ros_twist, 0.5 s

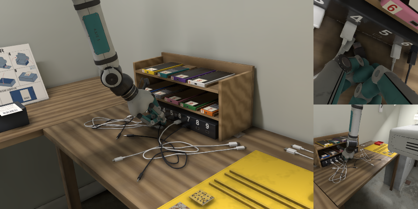R 657 116 20, 60 -11 -79, -31 -94 -11, 8, tips 0 -6 144, -21 7 91, 9 12 148, 14 2 115, 10 -8 116. Base. Camera 159 -779 459, 45 82 -34, 86 -50 -7

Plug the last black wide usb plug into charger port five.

twist: {linear: {x: 0.000, y: 0.000, z: -0.008}, angular: {x: 0.00, y: 0.00, z: 0.00}}
gripper: {position: 0.004}
thumb: {thumb_x: 0.000, thumb_y: 0.003, thumb_z: -0.003}
index: {index_x: 0.000, index_y: 0.000, index_z: 0.000}
middle: {middle_x: 0.000, middle_y: 0.000, middle_z: 0.000}
ring: {ring_x: 0.000, ring_y: 0.000, ring_z: 0.000}
little: {little_x: 0.000, little_y: 0.000, little_z: 0.000}
cmd_vel: {linear: {x: 0.000, y: 0.000}, angular: {z: 0.000}}
